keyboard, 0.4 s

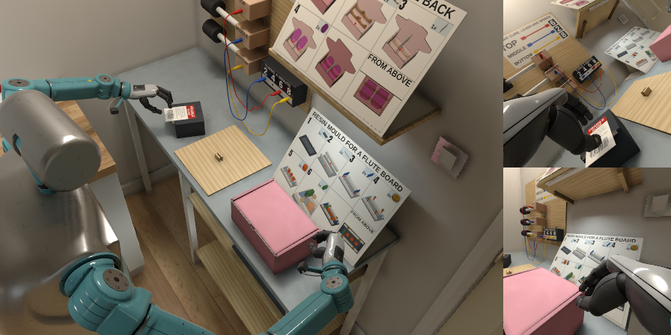R 196 1053 670, -37 71 60, 61 -31 74, 9, tips 15 35 124, 21 58 126, 4 58 125. L -299 1073 1250, 51 85 9, -83 52 -20, 29, tips 15 -24 124, 21 -69 125, 4 -69 125. Base. Camera 1204, 1 74 67, 100 -2 0

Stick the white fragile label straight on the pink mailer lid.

R> x1 L> a14 f3 w18 i1 e1
